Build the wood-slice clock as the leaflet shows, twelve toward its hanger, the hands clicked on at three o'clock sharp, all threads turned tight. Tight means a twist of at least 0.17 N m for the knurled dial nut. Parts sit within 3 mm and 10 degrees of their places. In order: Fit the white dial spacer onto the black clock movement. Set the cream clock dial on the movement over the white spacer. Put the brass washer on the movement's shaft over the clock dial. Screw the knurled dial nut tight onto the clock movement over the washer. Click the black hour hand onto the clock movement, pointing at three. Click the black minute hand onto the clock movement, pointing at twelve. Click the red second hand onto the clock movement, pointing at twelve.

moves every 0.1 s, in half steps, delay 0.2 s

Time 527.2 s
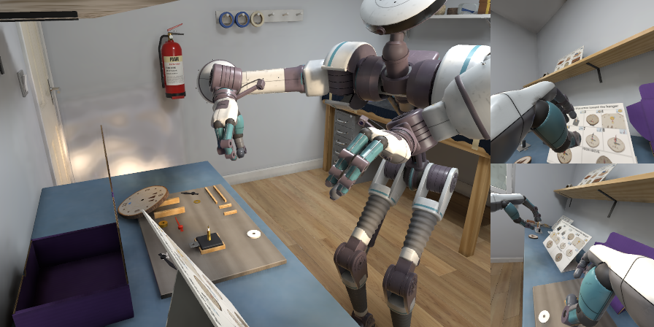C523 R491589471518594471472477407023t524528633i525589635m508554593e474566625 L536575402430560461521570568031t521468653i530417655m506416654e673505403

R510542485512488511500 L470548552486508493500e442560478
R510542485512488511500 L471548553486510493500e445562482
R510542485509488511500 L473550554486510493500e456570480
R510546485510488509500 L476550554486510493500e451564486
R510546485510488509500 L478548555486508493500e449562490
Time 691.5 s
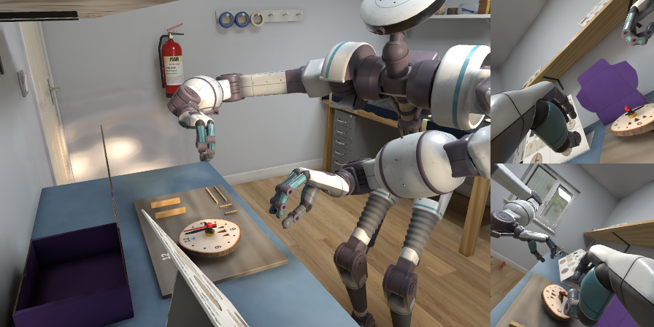C523 R471595492516583446526444421008t524538633i526579635m509554593e485572648 L517608438433557452547582533031t521468653i530417655m506416654e633548395

hold
hold
hold
hold
hold
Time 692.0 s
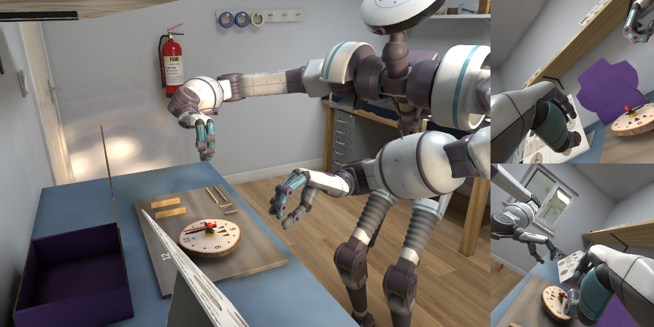C523 R471595492517582445525443422008t524538633i526579635m509554593e485572648 L517609438434557452547582533031t521468653i530417655m506416654e633548395

hold
hold
hold
hold
hold
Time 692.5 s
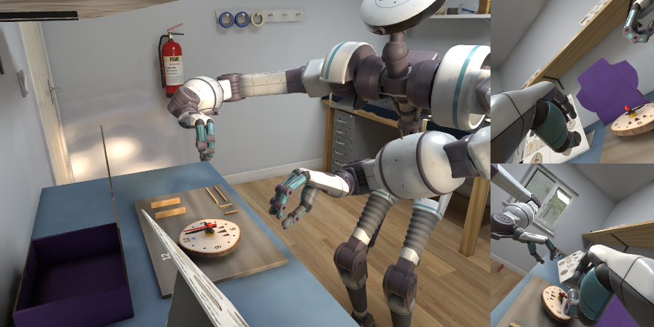C523 R471595492517582445525443422008t524538633i526579635m509554593e485573648 L517609438434557452547582533031t521468653i530417655m506416654e633548395

done
